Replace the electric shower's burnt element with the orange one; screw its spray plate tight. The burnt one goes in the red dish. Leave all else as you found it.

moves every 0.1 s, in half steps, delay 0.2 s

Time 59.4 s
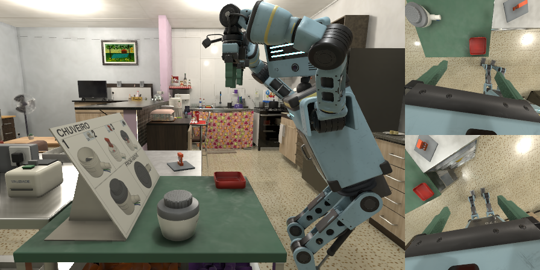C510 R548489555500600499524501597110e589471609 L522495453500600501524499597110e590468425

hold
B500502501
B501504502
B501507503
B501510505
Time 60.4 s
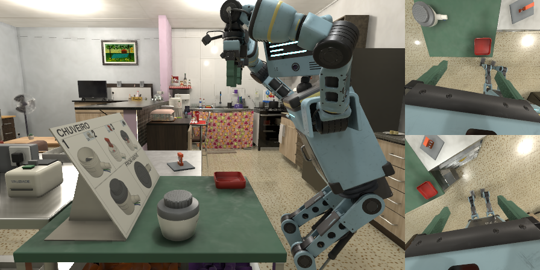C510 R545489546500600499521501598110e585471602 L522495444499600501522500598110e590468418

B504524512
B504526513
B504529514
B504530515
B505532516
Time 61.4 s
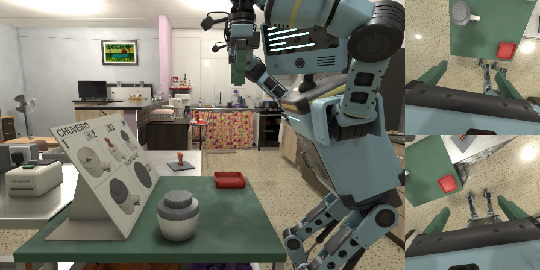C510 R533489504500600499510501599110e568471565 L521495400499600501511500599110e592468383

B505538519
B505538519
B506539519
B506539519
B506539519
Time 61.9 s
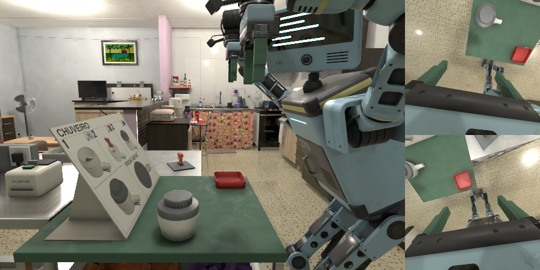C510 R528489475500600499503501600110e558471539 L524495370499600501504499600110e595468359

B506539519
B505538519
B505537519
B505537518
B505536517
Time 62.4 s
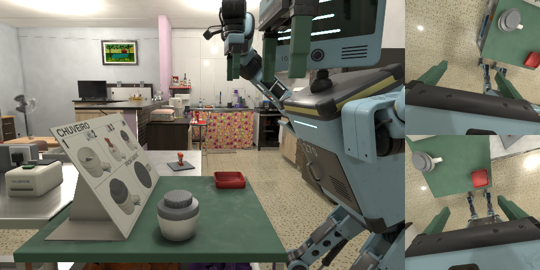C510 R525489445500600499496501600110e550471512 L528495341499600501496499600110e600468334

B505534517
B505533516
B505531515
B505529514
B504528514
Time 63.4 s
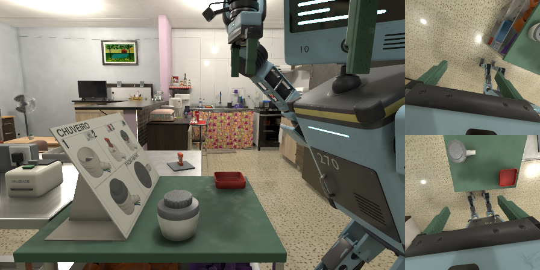C510 R524489398500600499484501599110e541471464 L540495294499600500484499599110e614468294

B502514507
B502511506
B502508504
B501506503
hold
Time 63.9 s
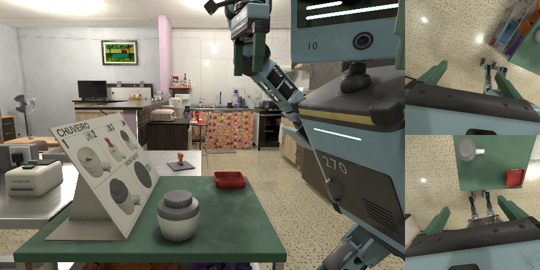C510 R525489388500600499482501598110e540471455 L544495285499600501482499598110e616468287

hold
hold
hold
hold
hold
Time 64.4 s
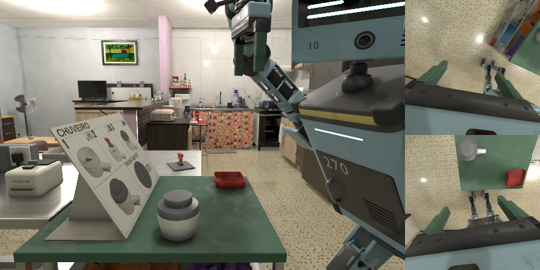C510 R525489387500600499481501598110e540471453 L544495284499600500482500598110e617468286

hold
hold
R494510506497496501500 L513500513489510510500
R488520509496490500500 L528504524480522523500
R485526514494486499500 L537518540479536532500
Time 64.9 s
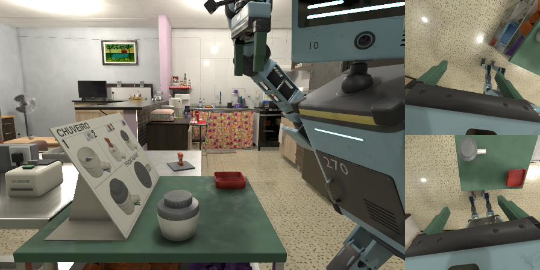C510 R525489387500600499481501598110e540471453 L544495284498600499483500598110e617468286

R484532516491484499500 L535538551484546535500
R475542518490480501500 L518566552503554534500
R469548521488476500500 L497592552527562530500
R468552523488476500500 L485602549540562526500
R468552523488476500500 L477596547545556527500
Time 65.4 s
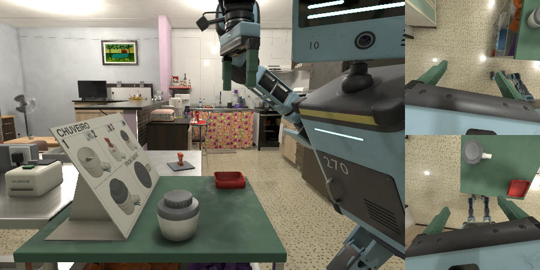C510 R520499392501600491465509593110e534477463 L552506296466594499522509597110e635484275

R472548523487476502500e479538548 L478586545544552528500
R474546524489478503500e484536546 L479576548539550532500e474682494
R472544523489478503500e484540542 L478568550536548538500
R471548522489476503500e484546542 L476564560530550543500
R468554527486474503500e486552547 L472560579517556554500
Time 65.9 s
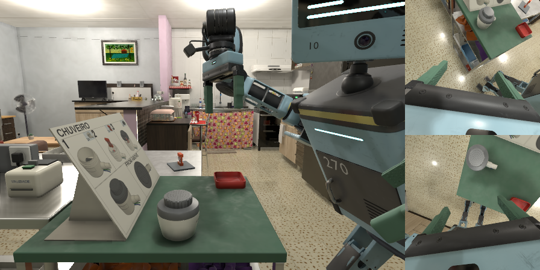C510 R511512398502598480445518582110e527489476 L546531309455571554568489572110e632532264

R466560531485474505500e490556552 L468548597499562560500e447594538
R464560530484474507500e494554550 L463528606480562558500e416548524
R466554526486474508460 L460516599468558551484e394514518
R472548523488478509460 L459508580463550539500e380504526
R477540519489482507460 L461500565462542529500e378492533
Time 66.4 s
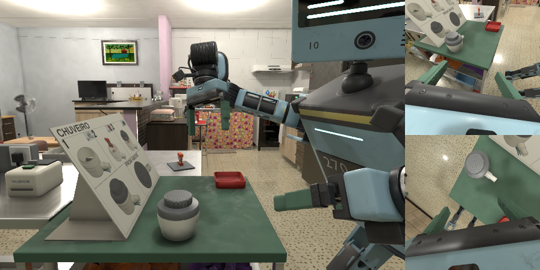C510 R501529406504594467424524560109e523505492 L536544336466551579592534517105e612563274

R476540521489482507460 L458498563461540526500e378478537
R473544521488480509472 L450498565458546524500e369466548
R470548524488480509500 L439496568453550524500
R468552527487476511500 L428494571450552522500
R467558529485474514500 L420494571448556518500
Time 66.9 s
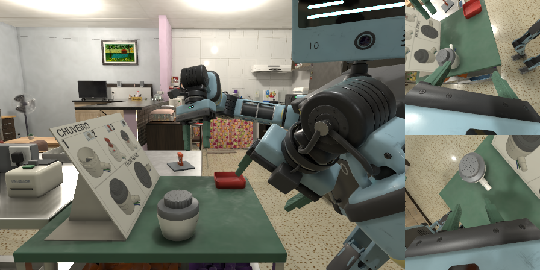C510 R494541412504590457412524542052e524517501 L522544355484574566576552460094e575556286

R465560528482470519500 L414494570448558513500e394394593
R466556526479466524500 L412494566450558510500e417368588
R474552517480470523500 L415494557453552509500e440366590
R482550503484476519500 L418494552457548509500e456378602
R491548492488482516500 L424502546463548508500e470396610
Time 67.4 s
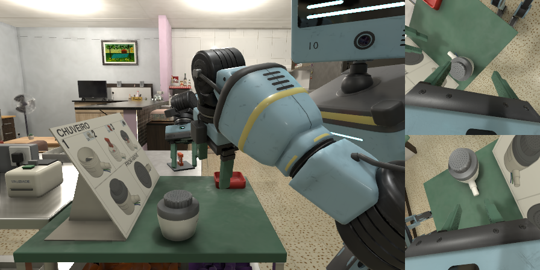C510 R485555418502582444402513515052e527528509 L501543373500595532537529412094e551533307

R494542487490488513500 L433520539467556508500e481436607
R498536485495492509500 L445536530474558508500e485480591
R501530487497494505500 L469544517488546505500e492508544
R502516489 L488536505498532503500
R501508494499500502500 L498522499502516501500
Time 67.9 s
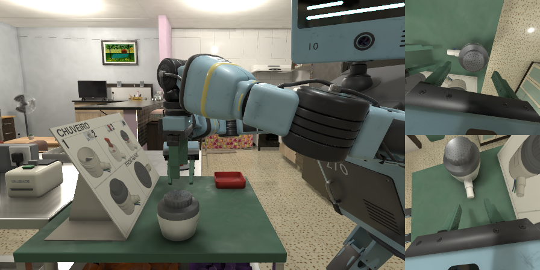C510 R483567415501577436400501500052e529538510 L484549383501600500483500402094e543511338

hold
hold
hold
hold
R505514480 L500518496500514500500
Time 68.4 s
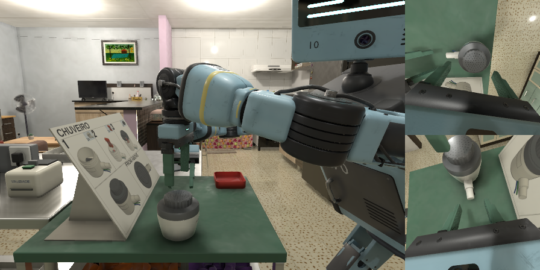C510 R483568415500576436400500500052e530538510 L483551383500600500476500403094e543513337

R511530462 L501538494500526500500
R509542454 L501550494500524500500
R502544457 L499548497500516500500
R501534470 L498536499500508500500
R500520484 L500520500
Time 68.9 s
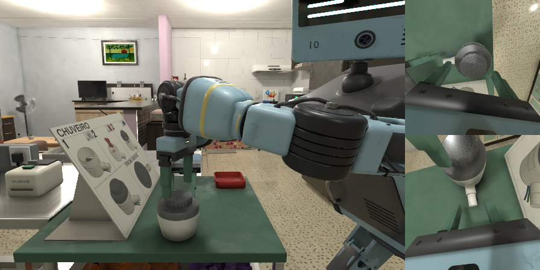C510 R485576406500577436400500499052e528543504 L484561382500600500460500408094e542518334

R501512491 L502514501
R501512491500500500460 L500512500500500500460
R500508493500500500460 L500508500500500500460
R499502497500500500460 L500504500500500500460
R500500500500500500467 L500500500500500500460
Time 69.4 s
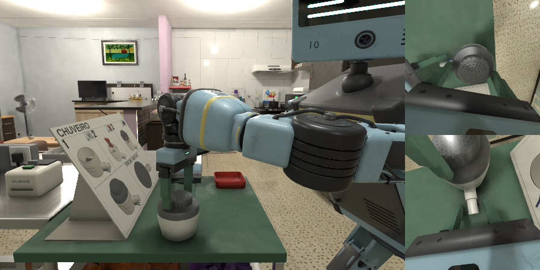C510 R485581402501577436400500499033e527545502 L484565382500600500459500409076e542521334

L500500500500500500490
L500500500500500500490
L500500500500500500490
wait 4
L500500500500488500500
L500500500500474500500
L498500499500454500500
L498500499502436501500
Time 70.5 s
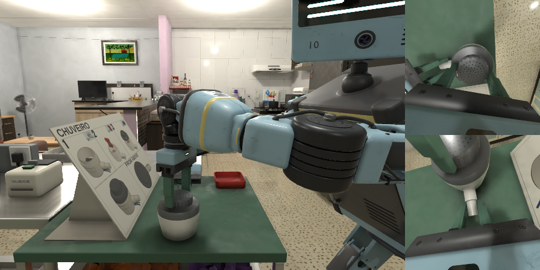C510 R485581402501577436400500499022e527545502 L484565382500600500463500407067e542521334

L498500499501410503500e499496497
Re498494503 L498498499501390503500
R500498500500500500500 L497498501501384503500
L497498501501386503500
R503500499 L500498500501386503500e502502497
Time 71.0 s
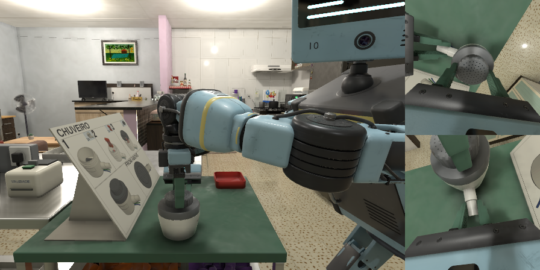C510 R485581403500577436400500500022e527544502 L484565382500600500539500408067e542521334

L500498500501386503500
L499498502501386503500
L497500501501384503500e501498498
L497498501500384504500
L497498501500386504500
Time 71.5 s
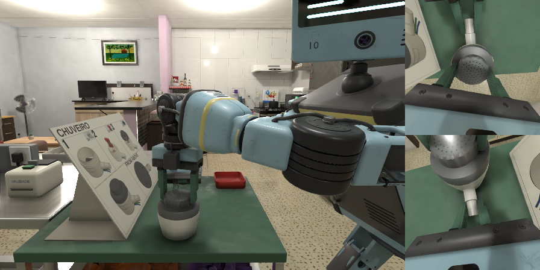C510 R485581403500577436400500500022e527544502 L484565382501600500600499492067e542522334

L497498501500386504500
L497498501500384504500e503500495
L498498499500386504500
L498500499500386504500
L497500498500384504500e499498497
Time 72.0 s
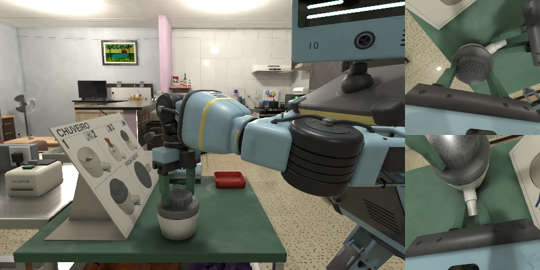C510 R484581403500577436400500500022e527544502 L484565382502600500552499585067e542522334

L497498498498384503500
L497498498498386503500
L497500498498386503500
L499498497499384502500
L499498497499384502500e501500498
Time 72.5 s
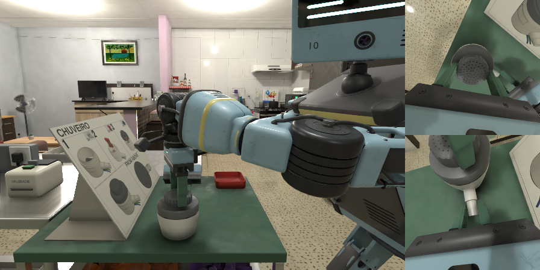C510 R485581402500577436400501500022e527544502 L484565382501600500448500585067e542523335

L498498499499386502500
L498498499501388503500
L498498499501400503500
L499498497499418502500e500498500
L499498497500440500500
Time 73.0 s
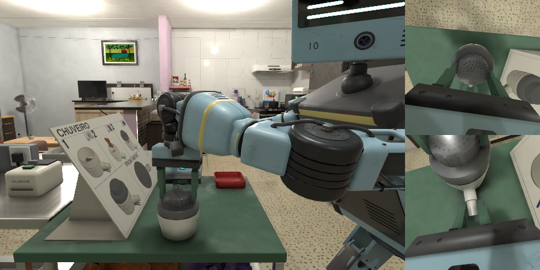C510 R485581402500577436400501500022e527544502 L484565382500600500400500504067e542524335

L498498499500462500516
L498498499499480502500
hold
hold
L500500500500506500500
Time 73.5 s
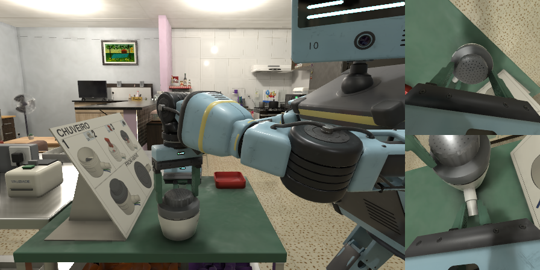C510 R485581402500576436400500499022e527544502 L484564382500600500411500455083e542525335

L500500500500528500500
L500500500500556500500
L500500500498586499500
L500502500498606499500e501494498
L502500501499614497500
